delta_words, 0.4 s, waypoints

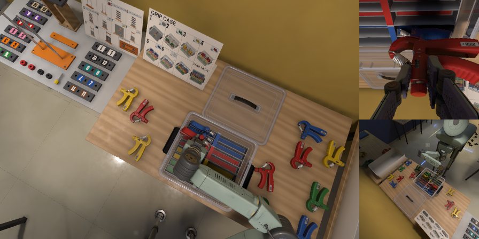R 85 865 118, 27 85 45, -87 2 49, 22. Base. Camera 1090, 0 97 24, 100 0 0

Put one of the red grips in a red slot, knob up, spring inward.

R right 12 down 16 near 3 tipaway 2 ccw 2 tipright 4 close 9 B500500500
